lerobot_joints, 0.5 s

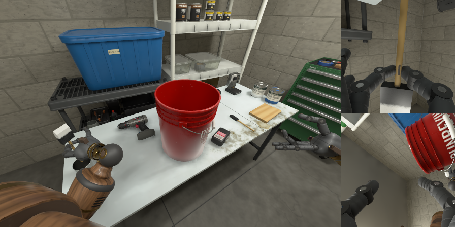R joints 21 41 78 -35 73 -54, 612 -334 1066, 35 88 31, -35 43 -83, 60, tips 0 -39 145, 23 102 129, 0 39 146, -23 102 130. L joints -8 22 136 -58 -107 -35, 371 512 968, 13 97 -23, -99 14 5, 3, tips 0 12 144, 23 -77 146, 0 -9 146, -23 -77 145. Torso joints 674. Head 15 38. Camera 134 22 1411, 76 21 -61, 26 -97 0
{"right_j1.pos": 21.1, "right_j2.pos": 41.3, "right_j3.pos": 78.1, "right_j4.pos": -35.4, "right_j5.pos": 73.3, "right_j6.pos": -53.7, "right_grip.pos": 48, "right_thumb_x.pos": 0.0, "right_thumb_y.pos": -39.2, "right_thumb_z.pos": 144.8, "right_index_x.pos": 23.0, "right_index_y.pos": 102.4, "right_index_z.pos": 128.9, "right_middle_x.pos": 0.0, "right_middle_y.pos": 38.6, "right_middle_z.pos": 146.4, "right_ring_x.pos": -23.0, "right_ring_y.pos": 102.3, "right_ring_z.pos": 129.5, "left_j1.pos": -8.2, "left_j2.pos": 22.2, "left_j3.pos": 135.9, "left_j4.pos": -58.4, "left_j5.pos": -106.9, "left_j6.pos": -35.1, "left_grip.pos": 2, "left_thumb_x.pos": 0.0, "left_thumb_y.pos": 11.7, "left_thumb_z.pos": 143.6, "left_index_x.pos": 23.0, "left_index_y.pos": -77.5, "left_index_z.pos": 145.5, "left_middle_x.pos": 0.0, "left_middle_y.pos": -8.6, "left_middle_z.pos": 146.1, "left_ring_x.pos": -23.0, "left_ring_y.pos": -77.4, "left_ring_z.pos": 145.1, "t1.pos": 674.4, "pan.pos": 15.1, "tilt.pos": 37.9}

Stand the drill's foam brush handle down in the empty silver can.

{"right_j1.pos": 21.1, "right_j2.pos": 41.3, "right_j3.pos": 78.1, "right_j4.pos": -35.4, "right_j5.pos": 73.3, "right_j6.pos": -53.7, "right_grip.pos": 48, "right_thumb_x.pos": 0.0, "right_thumb_y.pos": -39.6, "right_thumb_z.pos": 144.8, "right_index_x.pos": 23.0, "right_index_y.pos": 102.5, "right_index_z.pos": 128.9, "right_middle_x.pos": 0.0, "right_middle_y.pos": 38.5, "right_middle_z.pos": 146.3, "right_ring_x.pos": -23.0, "right_ring_y.pos": 101.7, "right_ring_z.pos": 129.6, "left_j1.pos": -13.8, "left_j2.pos": 17.3, "left_j3.pos": 128.5, "left_j4.pos": -61.0, "left_j5.pos": -98.8, "left_j6.pos": -24.9, "left_grip.pos": 0, "left_thumb_x.pos": 0.0, "left_thumb_y.pos": -6.6, "left_thumb_z.pos": 134.1, "left_index_x.pos": 23.0, "left_index_y.pos": -77.3, "left_index_z.pos": 145.6, "left_middle_x.pos": 0.0, "left_middle_y.pos": 19.9, "left_middle_z.pos": 129.9, "left_ring_x.pos": -23.0, "left_ring_y.pos": -77.9, "left_ring_z.pos": 145.0, "t1.pos": 674.4, "pan.pos": 15.1, "tilt.pos": 38.0}
